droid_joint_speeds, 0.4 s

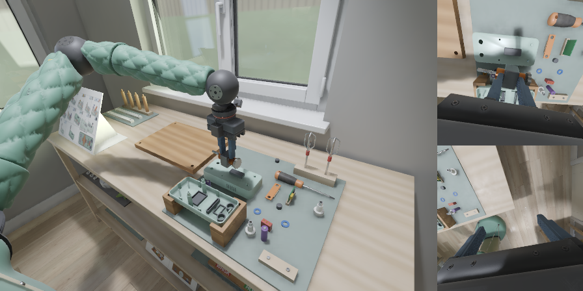R joints -3 118 22 115 -57 93 -148, 564 -478 317, 0 0 -100, 0 -100 0, 110. L joints 122 32 -109 112 113 -79 70, 671 35 171, 1 -1 -100, -4 -100 1, 29. Torso joints 451. Base. Camera 263 -335 553, 60 59 -54, 67 -74 -7

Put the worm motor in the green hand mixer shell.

[0.00, 0.00, 0.00, 0.00, 0.00, 0.00, 0.00, 0.00, 0.20, 0.12, 0.05, 0.43, 0.11, 0.01, 0.52, 1.00, 0.000, 0.000, 0.000, 0.000]
